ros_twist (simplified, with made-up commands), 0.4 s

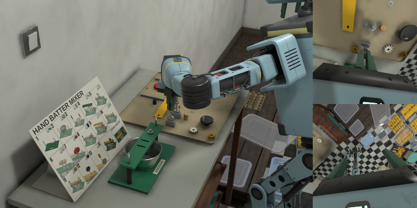R 383 -347 346, 0 0 -100, 0 -100 0, 110. L 381 443 105, 1 0 -100, -89 -45 -1, 7. Base. Camera -730 1453 1067, 65 -54 -53, -64 -77 1

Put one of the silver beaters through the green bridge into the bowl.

right_twist: {linear: {x: 0.000, y: 0.000, z: 0.000}, angular: {x: 0.00, y: 0.00, z: 0.00}}
right_gripper: {position: 0.110}
left_twist: {linear: {x: -0.007, y: 0.073, z: 0.176}, angular: {x: 0.00, y: 0.00, z: 0.00}}
left_gripper: {position: 0.000}
cmd_vel: {linear: {x: 0.000, y: 0.000}, angular: {z: 0.000}}
